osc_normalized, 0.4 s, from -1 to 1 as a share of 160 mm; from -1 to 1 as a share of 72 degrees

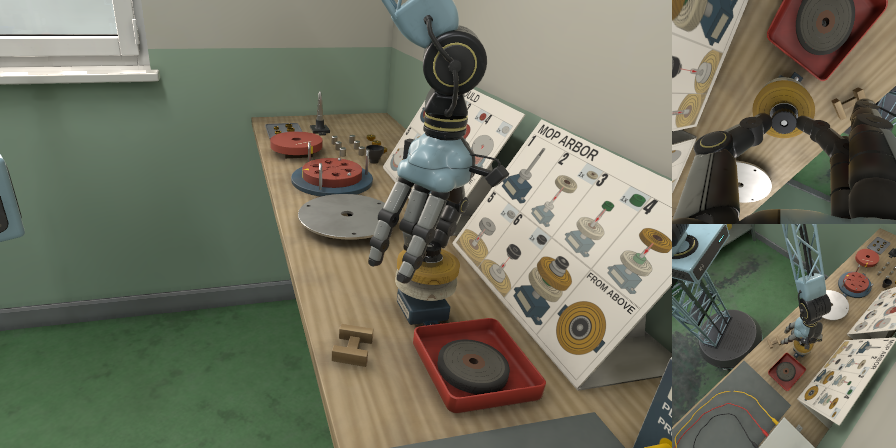R 698 -180 986, 0 1 -100, -99 -10 0, 31, tips 0 -28 176, 30 100 175, 0 26 178, -30 94 176. Base. Camera 137 -635 1372, 56 69 -45, 78 -62 2

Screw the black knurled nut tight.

[-0.005, -0.002, -0.003, -0.001, 0.001, 0.451, 0.54, 0.000, -0.023, 0.001, 0.000, 0.008, -0.003, 0.000, 0.028, 0.002, 0.000, 0.014, -0.006, 0.000, 0.000, 0.000]
